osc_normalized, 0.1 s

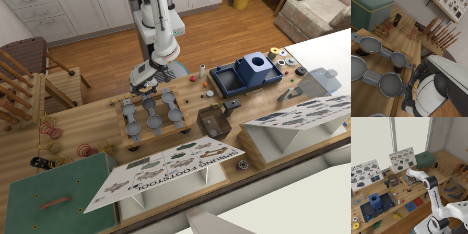R 626 -227 112, -1 1 -100, -24 -97 -1, 2, tips 25 49 155, 26 82 157, 9 64 92, -14 60 82, -31 58 74. Base. Camera 1149 -249 798, -44 15 -89, 36 93 -2

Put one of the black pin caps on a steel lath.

[0.004, -0.005, -0.011, 0.000, 0.000, 0.000, 1.00, 0.000, 0.000, 0.000, 0.000, 0.000, 0.000, 0.000, 0.000, 0.000, 0.000, 0.000, 0.000, 0.000, 0.000, 0.000, 0.000, 0.000, 0.000]
